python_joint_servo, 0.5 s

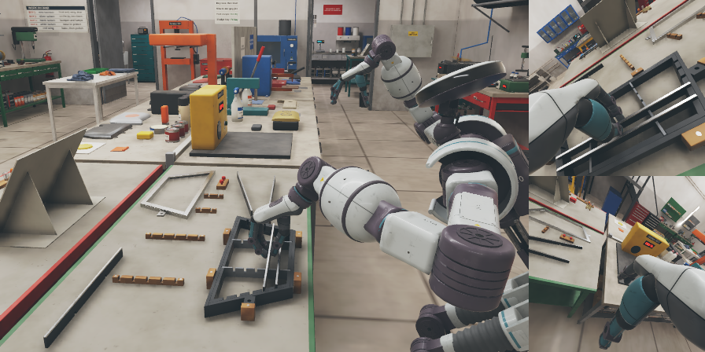R joints 105 71 -18 116 -98 111 -147, 582 -445 1196, 0 0 -100, 100 0 0, 119, tips 21 -14 152, 30 130 154, 6 130 155. L joints 116 97 -75 138 61 -74 66, 555 442 923, 4 -1 -100, -94 -34 -3, 0, tips 21 -47 153, 33 -68 154, 9 -68 154. Torso joints 292. Base. Camera 109 1454 1489, 40 -86 -31, -91 -42 0
right.servo_j([1.838, 1.232, -0.315, 2.022, -1.715, 1.943, -2.571])
right.gripper.move(0.119)
right.move_thumb(0.021, -0.014, 0.152)
right.move_index(0.030, 0.130, 0.154)
right.move_middle(0.006, 0.130, 0.155)
left.servo_j([2.033, 1.686, -1.305, 2.407, 1.065, -1.300, 1.148])
left.gripper.move(0.000)
left.move_thumb(0.021, -0.047, 0.153)
left.move_index(0.033, -0.068, 0.154)
left.move_middle(0.009, -0.068, 0.154)
torso.move(0.292)
base.move(0.000, 0.000, 0.000)

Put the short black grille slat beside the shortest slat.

left.servo_j([2.044, 1.679, -1.281, 2.398, 1.094, -1.322, 1.132])
left.gripper.move(0.006)
left.move_thumb(0.021, -0.044, 0.153)
left.move_index(0.034, -0.072, 0.155)
left.move_middle(0.009, -0.072, 0.154)
